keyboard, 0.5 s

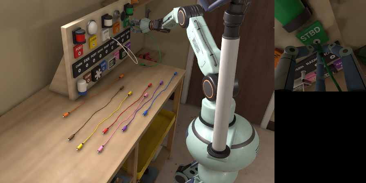R -10 615 1698, -82 22 53, 44 84 33, 7, tips 0 -14 144, 9 6 143, -9 6 143. Base. Camera 877, 2 56 83, 100 -4 0

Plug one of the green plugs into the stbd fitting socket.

> a8 w4 z22
